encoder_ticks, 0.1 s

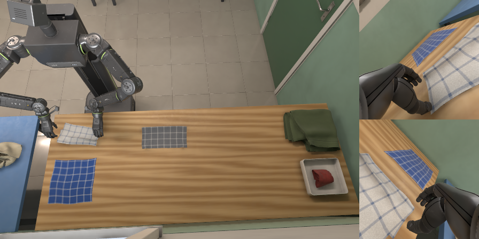R joints 88 41 -121 123 28 -66 102, 454 -119 861, 0 0 -100, 100 7 0, 43, tips 12 11 104, 18 67 105, 3 67 105, -11 68 102, -23 70 92. L joints 74 43 -124 121 -4 -70 112, 450 132 809, 24 -2 -97, -97 8 -24, 46, tips 13 -10 105, 17 -68 105, 3 -69 105, -10 -69 102, -23 -70 92. Torso joints 740. Base. Camera 967 634 2217, -38 2 -92, 4 100 0
3045,2516,667,3450,2361,1297,3205,43,12,11,104,18,67,105,3,67,105,-11,68,102,-23,70,92,2888,2537,637,3421,2008,1256,3326,46,13,-10,105,17,-68,105,3,-69,105,-10,-69,102,-23,-70,92,740,0,0,2048

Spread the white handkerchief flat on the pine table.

3045,2516,667,3450,2362,1297,3204,44,12,11,104,18,68,105,3,66,105,-11,68,102,-23,70,92,2868,2540,642,3410,1992,1261,3326,43,13,-11,105,17,-67,105,3,-69,105,-10,-69,102,-23,-70,92,740,0,0,2048
